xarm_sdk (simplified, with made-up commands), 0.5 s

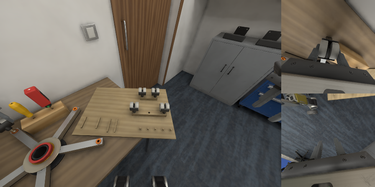R 271 -359 302, 0 0 -100, 99 11 0, 37. L 323 668 93, -8 -17 -98, 91 -41 -1, 49. Base. Head 0 46. Camera 121 0 527, 69 0 -72, 0 -100 0
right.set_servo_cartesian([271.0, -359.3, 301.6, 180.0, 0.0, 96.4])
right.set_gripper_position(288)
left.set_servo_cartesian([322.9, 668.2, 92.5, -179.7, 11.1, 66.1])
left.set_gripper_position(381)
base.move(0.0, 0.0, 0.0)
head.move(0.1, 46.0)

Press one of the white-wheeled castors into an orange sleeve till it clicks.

right.set_servo_cartesian([270.9, -359.3, 301.6, 179.9, 0.0, 96.4])
left.set_servo_cartesian([326.0, 675.3, 88.4, -179.6, 11.0, 66.1])
left.set_gripper_position(305)
